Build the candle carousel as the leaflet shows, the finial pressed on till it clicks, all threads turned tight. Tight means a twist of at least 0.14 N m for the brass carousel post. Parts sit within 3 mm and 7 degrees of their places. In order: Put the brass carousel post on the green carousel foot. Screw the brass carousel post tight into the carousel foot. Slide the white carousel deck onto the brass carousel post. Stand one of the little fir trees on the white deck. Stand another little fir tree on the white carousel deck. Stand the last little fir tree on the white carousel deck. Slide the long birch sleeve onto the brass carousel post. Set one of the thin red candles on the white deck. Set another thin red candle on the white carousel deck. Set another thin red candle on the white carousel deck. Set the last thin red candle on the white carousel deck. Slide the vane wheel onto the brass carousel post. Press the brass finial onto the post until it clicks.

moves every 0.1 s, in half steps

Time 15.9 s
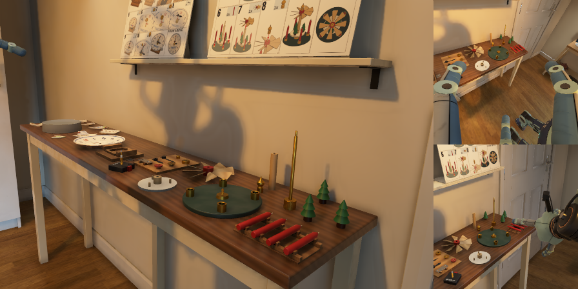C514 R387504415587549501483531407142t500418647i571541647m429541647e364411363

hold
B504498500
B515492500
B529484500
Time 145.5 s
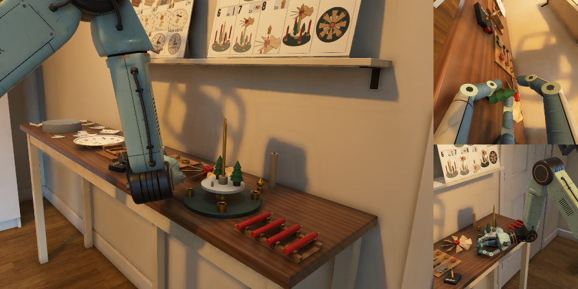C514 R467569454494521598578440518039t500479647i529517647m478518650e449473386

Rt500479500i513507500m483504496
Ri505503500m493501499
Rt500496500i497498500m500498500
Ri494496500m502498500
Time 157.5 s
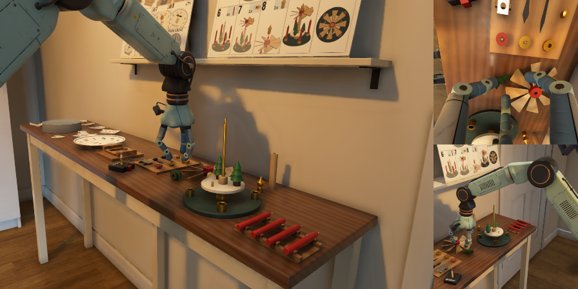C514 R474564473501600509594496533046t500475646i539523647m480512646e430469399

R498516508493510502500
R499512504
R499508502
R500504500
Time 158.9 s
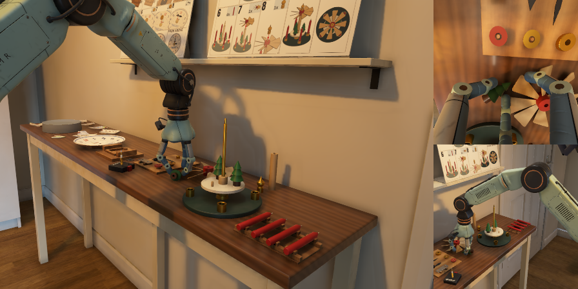C514 R475575473502600506595496530046t500475646i539523647m480512646e432474404

R500510500
hold
hold
hold
Rt500506501m504497501
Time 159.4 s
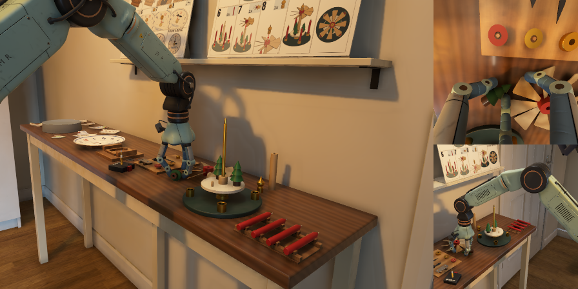C514 R475576473502600506595496530045t500476647i539523647m480512646e433475404

hold
Rt500507500m504497501
Rt500505499m504498500
Rm504498500
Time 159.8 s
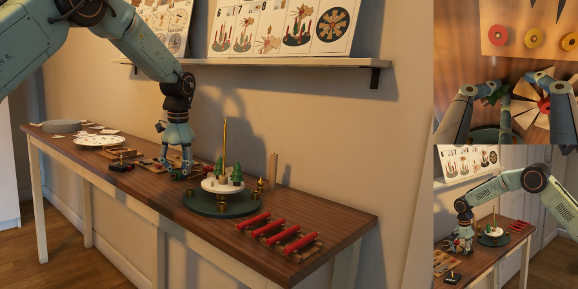C514 R475576473502600506595496530037t500483647i539523647m484509648e432475404

Rt500503499m504498500
Rt500504499m504497500
Rt500505499m503496500
Rt500506498m503495500
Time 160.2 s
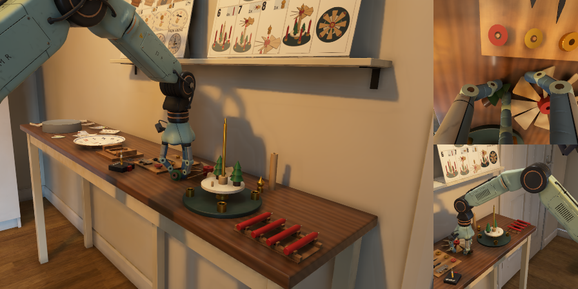C514 R475576473502600506595496530036t500485647i539523647m486510650e432475404

Rm504494499
hold
hold
R500488500
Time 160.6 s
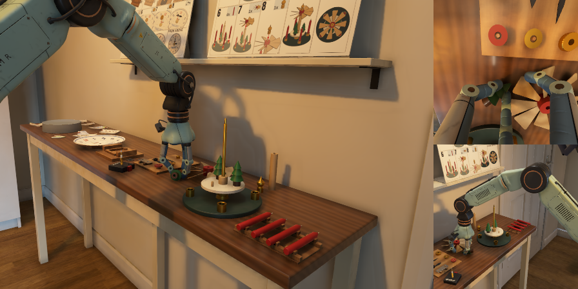C514 R475576473502600506595496530035t500485647i539523647m486510650e432475404

R500472500502500501500
R501466498508498502500
R502470494515496505500
R503480490527496509500
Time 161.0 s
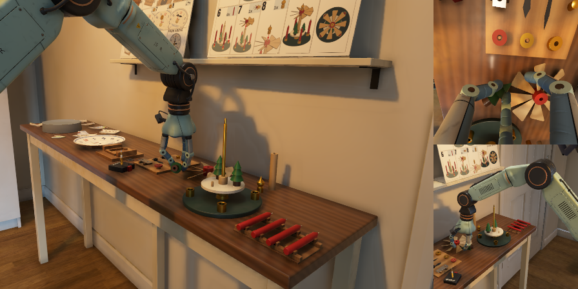C514 R475569473499599514595496532036t500486647i539523647m485510651e432471400

R506486487537496510500
R507488484542496507500
R506490483544496506500
R503492484543498503500
